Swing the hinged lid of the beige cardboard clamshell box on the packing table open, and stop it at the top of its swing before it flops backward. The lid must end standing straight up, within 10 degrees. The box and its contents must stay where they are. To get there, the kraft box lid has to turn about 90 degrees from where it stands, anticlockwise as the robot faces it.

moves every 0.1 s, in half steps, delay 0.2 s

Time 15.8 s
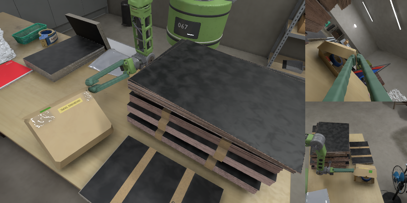C545 R444619386439493421469411532005e492529450

R520472478511472521500
R520474478512472522500
R520474478512472522500
R523476475515474519500
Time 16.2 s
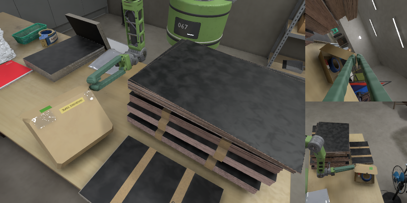C545 R448612381459490409481404519005e484523459

R523476472516474518500
R526478472518474519500
R527478471518474519500
R528480469519476518500
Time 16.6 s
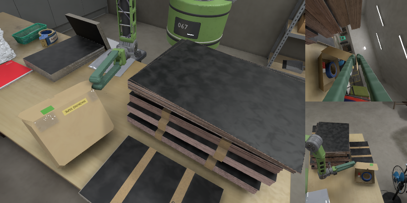C545 R453607376476494403492401508005e482516463

R531482466522480518500
R534482463525486520500
R537484460526490522500
R535488465523494519500
